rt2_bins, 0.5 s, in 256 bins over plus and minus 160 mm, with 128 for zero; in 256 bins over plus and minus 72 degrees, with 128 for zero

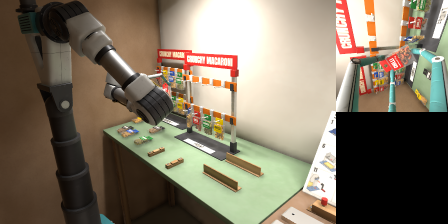R 483 -154 285, 92 -8 -39, -29 52 -80, 75, tips 0 -29 200, 62 35 200, -26 17 200. Base. Camera -374 -1014 572, 67 67 -32, 69 -72 -6

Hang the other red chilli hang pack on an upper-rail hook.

0 132 125 138 163 113 108 168 128 128 128 128 128 128 128 128 128 128 128 128
